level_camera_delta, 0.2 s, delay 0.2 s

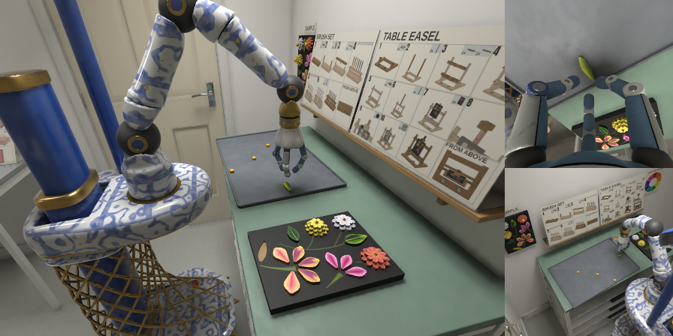R 95 388 670, 0 100 0, 67 0 -74, 27, tips 0 -24 146, 17 10 145, -18 10 145. Base. Camera 470, -3 49 87, 100 6 0

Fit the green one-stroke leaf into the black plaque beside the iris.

R494521508500501500507t500499501i504502501m496502502 B500500500
